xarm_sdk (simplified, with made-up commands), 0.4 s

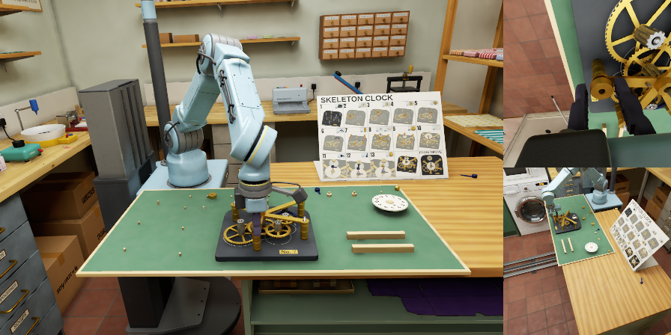R 332 -515 91, -1 0 -100, -9 100 0, 32. Base. Camera 364 -1122 482, -6 92 -38, 100 4 -5
arm.set_servo_cartesian([332.3, -515.3, 91.1, 179.9, -0.3, -174.6])
arm.set_gripper_position(372)
base.move(0.0, 0.0, 0.0)

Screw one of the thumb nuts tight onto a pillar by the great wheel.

arm.set_servo_cartesian([344.3, -506.5, 91.1, 179.8, 0.2, -120.7])
base.move(0.0, 0.1, 0.0)
